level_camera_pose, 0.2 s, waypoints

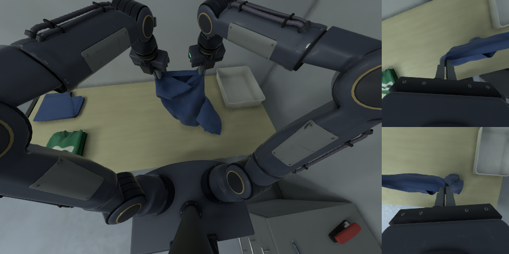R 45 349 446, -6 94 33, 96 -4 29, 4. L -133 349 422, -2 94 35, 97 10 -23, 4. Base. Head -8 62. Camera 814, 0 88 47, 100 0 0
R511587361494594533596496529004 L467587356498594535597510477004 B500500500 E500500

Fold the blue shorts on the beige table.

R509582364494593537595494530003 L463582358495593536597513481003
